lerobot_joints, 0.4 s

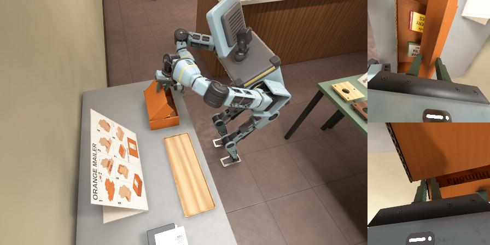R joints 132 31 -118 128 0 -95 115, 582 -124 117, 100 -3 -8, 3 100 2, 12. L joints 146 7 -96 75 94 -85 -23, 600 -9 181, 35 1 -94, 94 -2 35, 35. Torso joints 324. Base. Camera 706 850 1000, -17 -58 -80, -96 27 1
{"right_j1.pos": 132.3, "right_j2.pos": 30.9, "right_j3.pos": -118.2, "right_j4.pos": 127.5, "right_j5.pos": -0.5, "right_j6.pos": -95.4, "right_j7.pos": 115.0, "right_grip.pos": 11, "left_j1.pos": 145.8, "left_j2.pos": 6.8, "left_j3.pos": -96.5, "left_j4.pos": 75.1, "left_j5.pos": 94.2, "left_j6.pos": -85.4, "left_j7.pos": -23.1, "left_grip.pos": 32, "t1.pos": 323.9, "forward.pos": 0.0, "left.pos": 0.0, "turn_left.pos": 0.0}

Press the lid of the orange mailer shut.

{"right_j1.pos": 132.2, "right_j2.pos": 31.1, "right_j3.pos": -118.1, "right_j4.pos": 128.0, "right_j5.pos": -0.6, "right_j6.pos": -95.6, "right_j7.pos": 115.1, "right_grip.pos": 19, "left_j1.pos": 145.7, "left_j2.pos": 6.8, "left_j3.pos": -96.6, "left_j4.pos": 75.1, "left_j5.pos": 94.2, "left_j6.pos": -85.3, "left_j7.pos": -23.2, "left_grip.pos": 31, "t1.pos": 323.8, "forward.pos": 0.0, "left.pos": 0.0, "turn_left.pos": 0.0}
